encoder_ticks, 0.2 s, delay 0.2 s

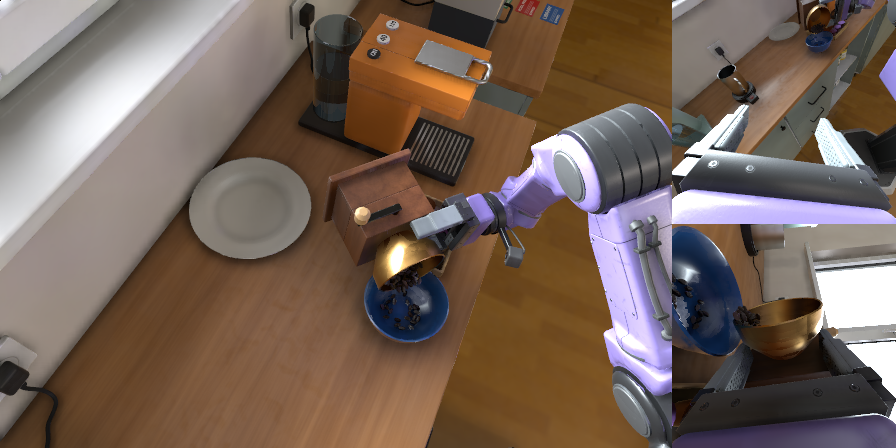R joints 165 42 -93 121 142 -139 -26, 230 -573 1016, 100 7 0, -1 10 99, 92. L joints 154 58 49 122 -4 -51 117, 410 57 1169, 10 -83 -55, -91 14 -39, 94. Torso joints 709. Camera 510 -269 1689, -22 -47 -85, -94 34 6
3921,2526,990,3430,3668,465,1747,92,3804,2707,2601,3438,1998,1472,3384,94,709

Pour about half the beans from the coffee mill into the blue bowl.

3905,2511,992,3469,3698,423,1598,84,3805,2710,2599,3440,1997,1471,3384,94,709
